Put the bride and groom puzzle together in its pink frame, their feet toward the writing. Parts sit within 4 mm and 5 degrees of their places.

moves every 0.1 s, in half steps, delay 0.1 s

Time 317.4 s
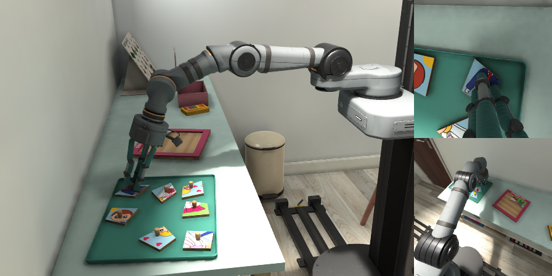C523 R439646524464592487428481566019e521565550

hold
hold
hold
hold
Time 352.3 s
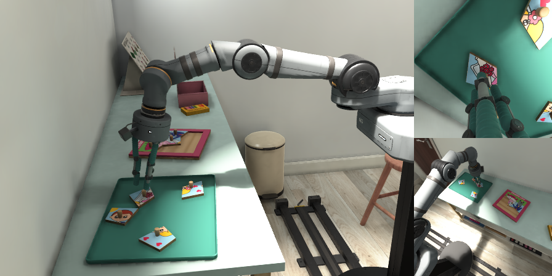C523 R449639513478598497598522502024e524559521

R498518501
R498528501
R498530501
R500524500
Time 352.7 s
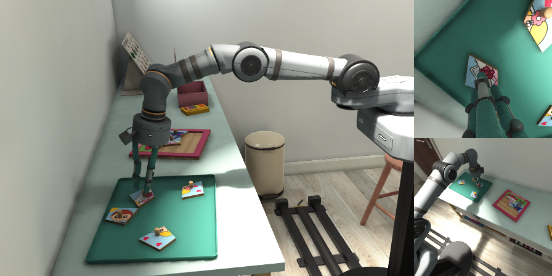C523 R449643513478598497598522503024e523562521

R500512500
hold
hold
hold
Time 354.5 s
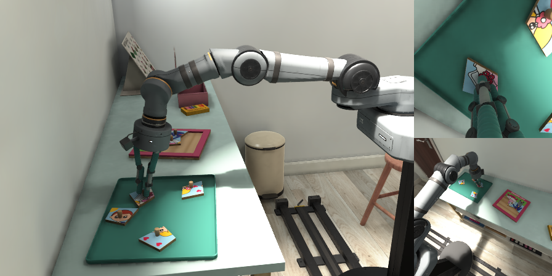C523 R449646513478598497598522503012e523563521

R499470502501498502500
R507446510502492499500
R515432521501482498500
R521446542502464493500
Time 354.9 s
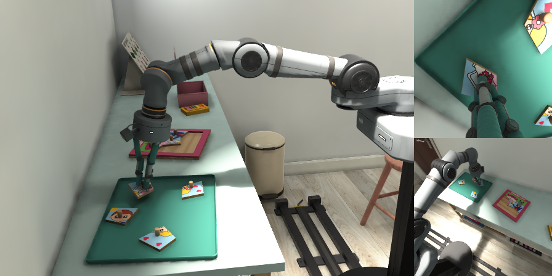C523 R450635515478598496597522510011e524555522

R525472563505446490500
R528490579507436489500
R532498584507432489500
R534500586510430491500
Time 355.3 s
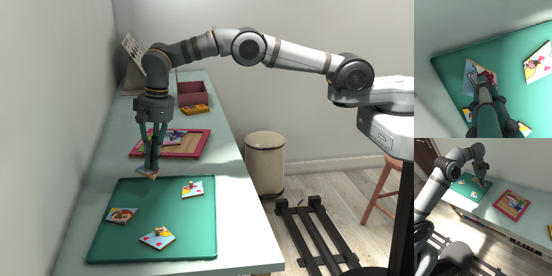C523 R456632531487599494584514552011e524553535

R530502587510430493500
R525502584510430493500
R522500585511428495500
R516500587512428498500
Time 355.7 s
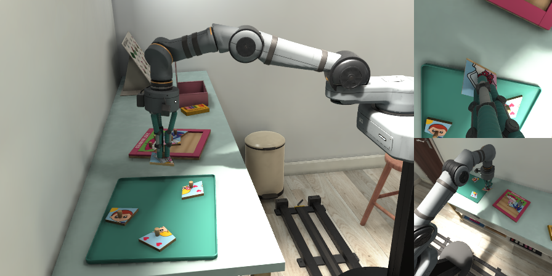C523 R461632547494600496553507585011e524554544

R512500586513430500500
R505500586513430500500
R499500588513430502500
R498502589512430505500
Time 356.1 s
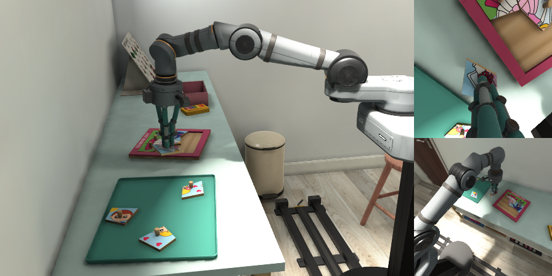C523 R463632568493600503496497600011e526554556

R496500589511430507500
R496498589511432507500
R494500583509434508500
R499512565506444506500
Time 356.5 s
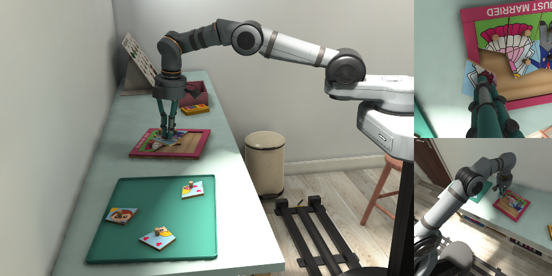C523 R462632587486599505448488585011e529554568

R504522547504458505500
R503530524501476504500
R500532508501490502500
R499522502
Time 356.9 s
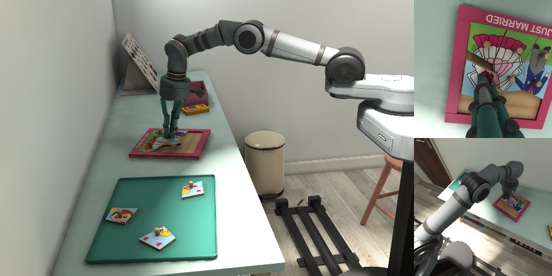C523 R462638594482598503432485572011e531555573

hold
hold
hold
hold
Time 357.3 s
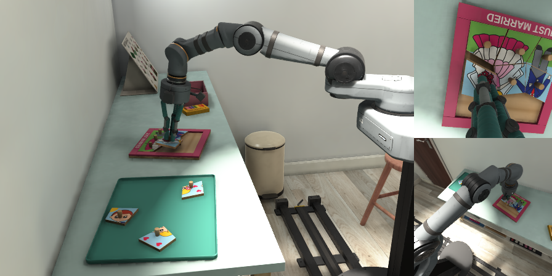C523 R462639594482598503432485572011e531555574

hold
R501502496502502501500
R500504494504504501500
R498510494504502501500
R499518498502500499510
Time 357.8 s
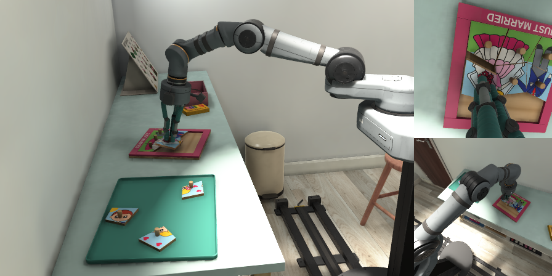C523 R462640593481598506433483572011e530554572

R501518502
R501510502
R498506501
R496506501
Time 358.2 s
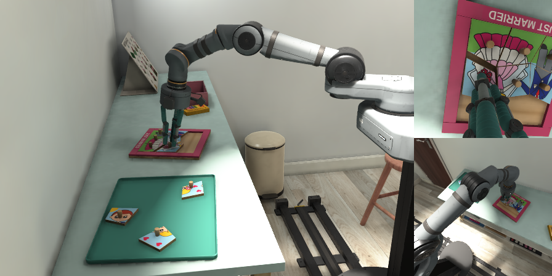C523 R462643593482598506433483572021e530555572

R494508502500500500490
R494508502
R494508502
R494508502
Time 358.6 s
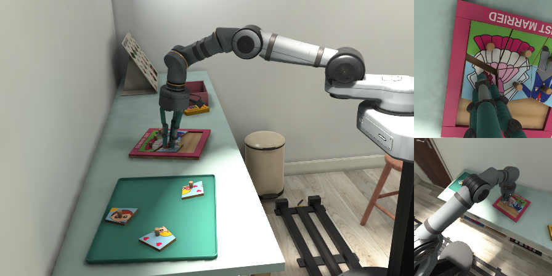C523 R461644594482598506433483572015e529557572

R496506499500500500496
R494504500
R492504500
R492504500
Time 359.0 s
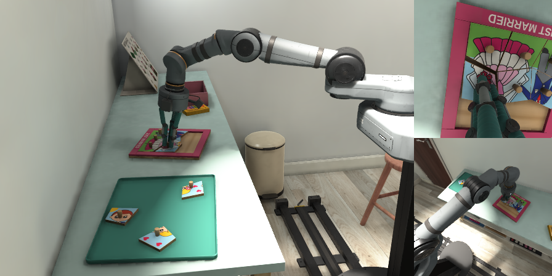C523 R460644594482598506433483572012e528560572

R491504498
R491504498
hold
hold
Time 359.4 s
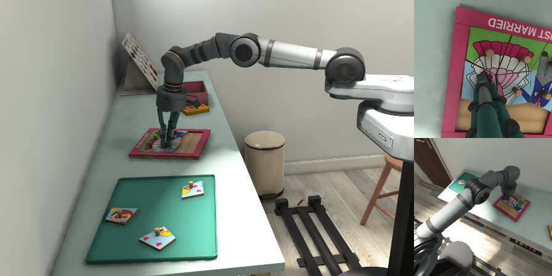C523 R459644594482598506433483572012e528564572

hold
R498504499500504500500
R496502499500508500500
R496502499500506500500
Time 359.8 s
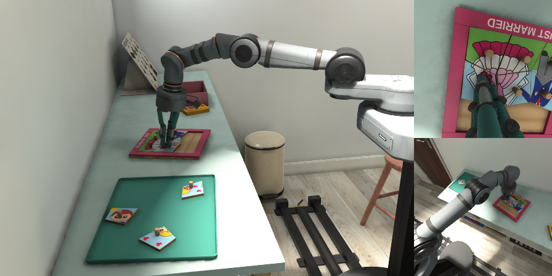C523 R459644594482598507435483574012e527564571

hold
hold
hold
R498502501501500502506
hold
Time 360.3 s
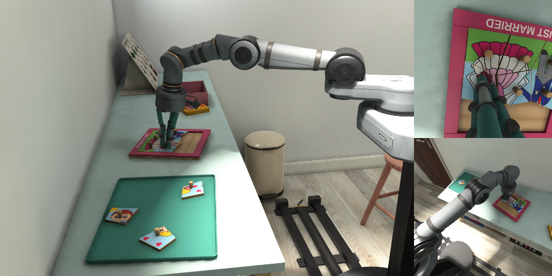C523 R458644594482598507436483575012e527564571

hold
hold
R500498500500500500504
R500484500
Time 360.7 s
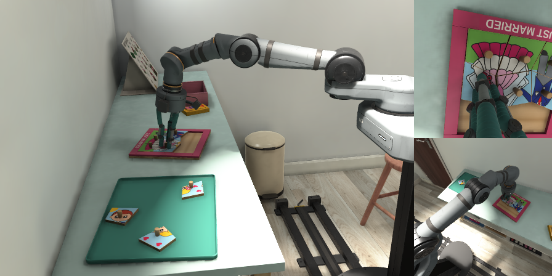C523 R458645594482598507436482575019e527564571

R501470496
R497464484498500501500
R493468464496498501500
R486482439497496503500
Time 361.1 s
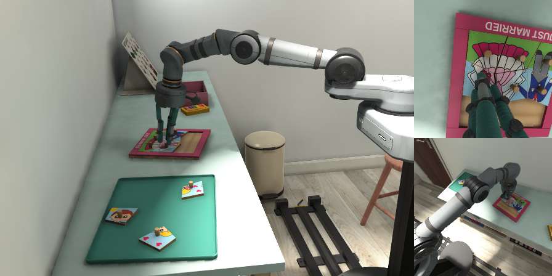C523 R458638592481598506436483575022e528559569

R483494415497496505500
R481500401496496507500
R479500396494496508500
R479500396494496508500
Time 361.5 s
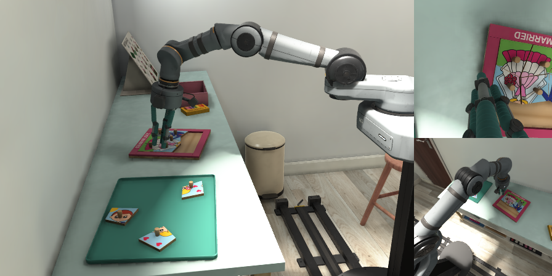C523 R454637576477597504435482574022e528553562

R478500394494496508500
R479498396496496507500
R478498394496494507500
R479500396494494508500
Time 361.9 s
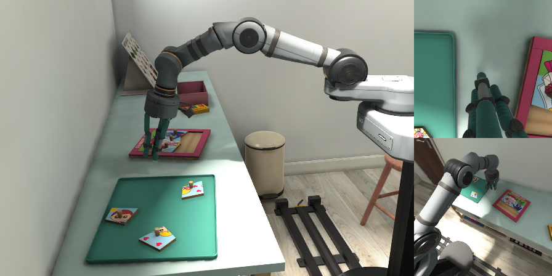C523 R450637553472596499434481572022e527549550

R477500396494496508500
R477500396494496508500
R478500394494496508500
R478500394496496507500
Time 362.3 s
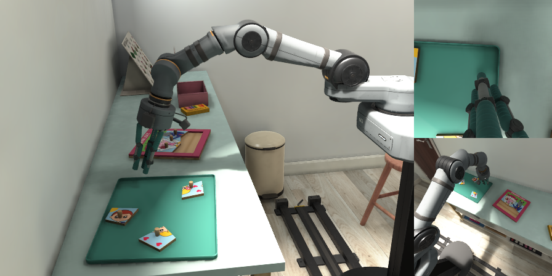C523 R445637527466594494432480571022e526550535

R479498396496496507500
R479500396494494508500
R478500398494494508500
R479500402496496507500
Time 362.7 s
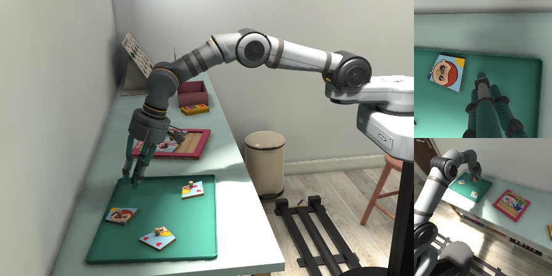C523 R441637507462592490431479569022e525554526

R480502412496496507500
R485508438498496507500
R490510466
R495506485
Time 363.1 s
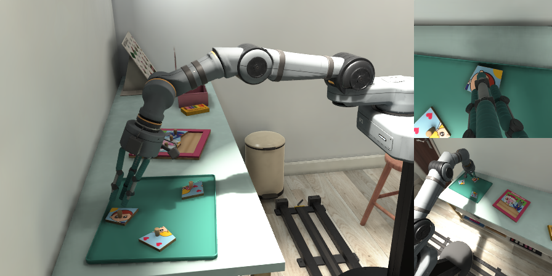C523 R437638488458590487430477567022e524563513

R498504494
hold
hold
R499506502498500501500
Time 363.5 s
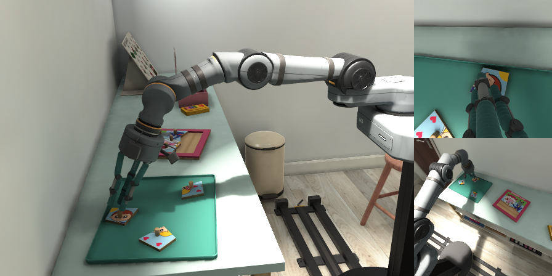C523 R437639487457589487430477567022e524564513

R499512502
R501522502
R500530500
R500528500
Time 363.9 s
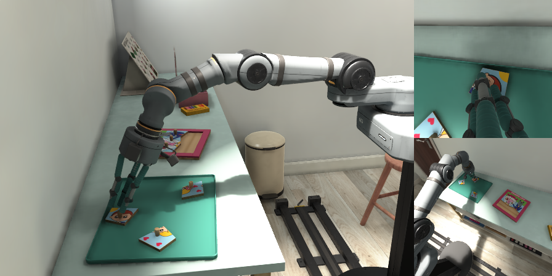C523 R437641487457589486430477568022e524565513

R499518502
hold
R500502500
hold
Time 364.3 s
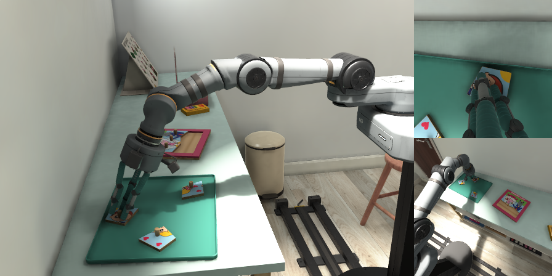C523 R436645487457589486430477568022e524567514

R500500500500500500478
R500500500
hold
hold
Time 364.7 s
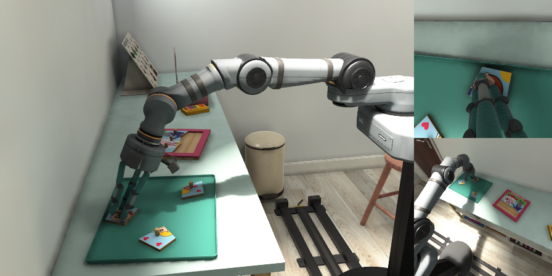C523 R436645487457589486430477568018e524567513

hold
hold
hold
hold
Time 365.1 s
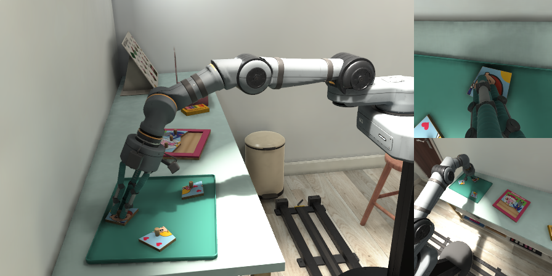C523 R436645487457589486430477568013e524567513

R500500500500500500510
R500500500500500500509
hold
hold
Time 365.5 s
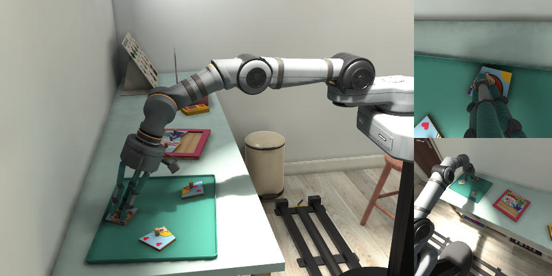C523 R436645487457589486430477568022e524567513

R500496500
R500490500
R500482500
R500474500
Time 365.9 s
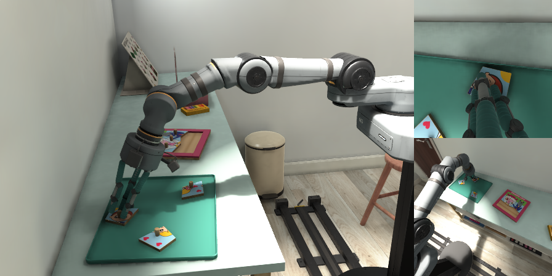C523 R436643487457589486430477568022e524566513

R500472500
R501478502
R501486502
R500494500
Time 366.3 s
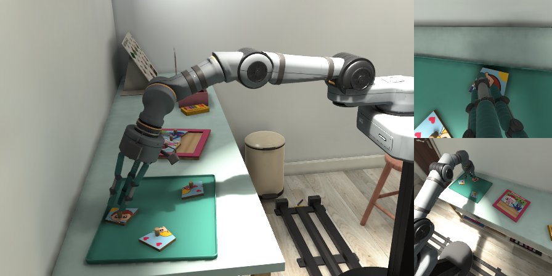C523 R436638488457589486430477568022e524563514

hold
hold
hold
R500506500
R500514500
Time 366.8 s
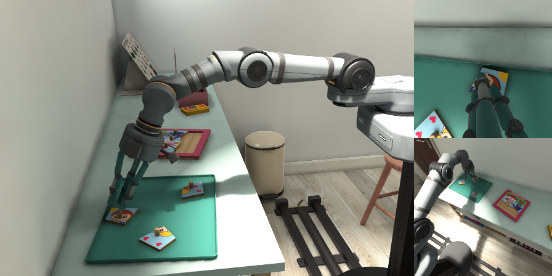C523 R437639487457589486430477568022e524563514

R499524498
R499530498
R498526501
R498518501
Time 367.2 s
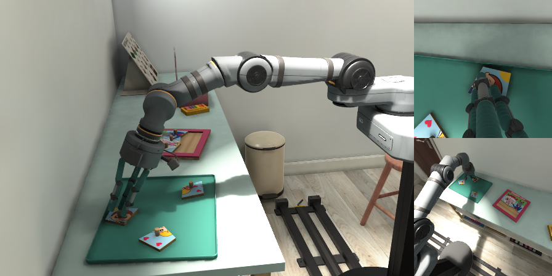C523 R437645487457589486430477568022e524566513

hold
hold
R502502499
R502502499500500500478
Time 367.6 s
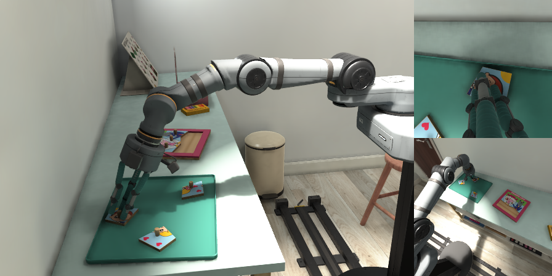C523 R436645487457589486430477568022e524567513

hold
hold
hold
hold
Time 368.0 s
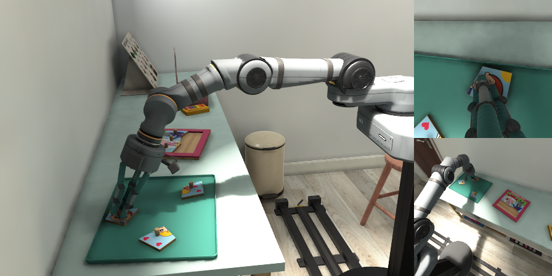C523 R437646487457589486430477568013e524567513

hold
hold
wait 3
R500498500
hold
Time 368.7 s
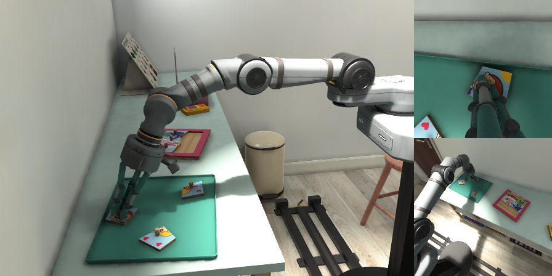C523 R436646487457589486430477568013e524567513

hold
hold
R500484500
R500466500
R502444506500504500500
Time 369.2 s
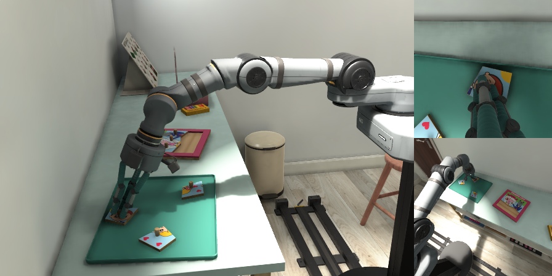C523 R436643487457589486430477568013e524565513

R505432515500508500500
R512444538500518500500e515440521
R519470563500528500500e518438530
R527488588499534498500e520438540
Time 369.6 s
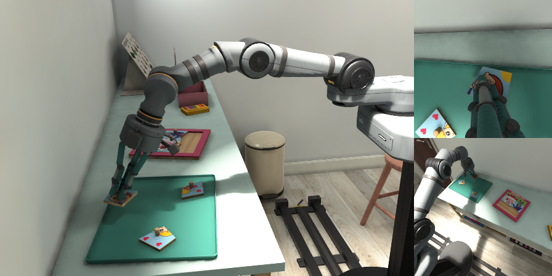C523 R438632491456589489435477572013e526556515

R533498601499536498500e520444546
R534500607499536498500
R535500609501534498500
R535500609501534498500
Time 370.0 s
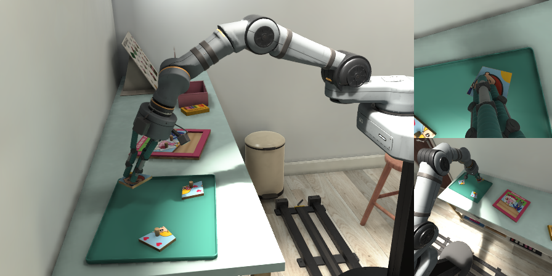C523 R445631515454589502459477588013e531541528

R534502607499536498500
R535502609499536498500
R535500609502536499500
R534500607502536499500
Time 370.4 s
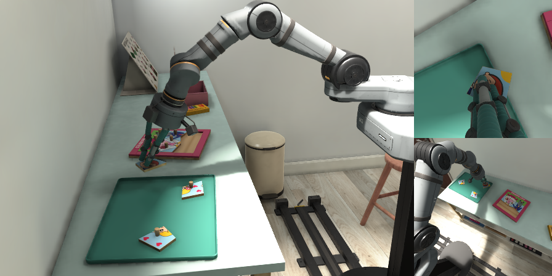C523 R452631539457589513483478596013e535535537

R534500607499536498500
R535500609499536498500
R535502609500536500500
R533500609500536500500
